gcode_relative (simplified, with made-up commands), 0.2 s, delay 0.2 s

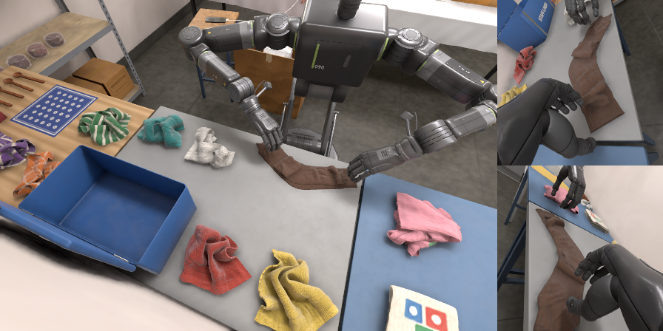R 418 -156 835, 19 27 -94, 57 76 33, 36, tips 15 21 124, 21 71 125, 4 72 125, -13 72 122, -27 74 109. L 478 159 851, 0 0 -100, -26 97 0, 55, tips 14 -12 125, 21 -82 125, 4 -82 126, -13 -82 122, -28 -85 109. Base. Camera 964 -108 1514, -53 -14 -84, -25 97 0

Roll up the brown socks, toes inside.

T1 G91 G1 X11.7 Y15.1 Z0.4 A-3.2 B2.1 C0.0 S26.8
T1 M100 (thumb) 0.0 0.7 0.0
T1 M100 (index) 0.0 0.0 0.1
T1 M100 (middle) 0.0 -0.6 0.0
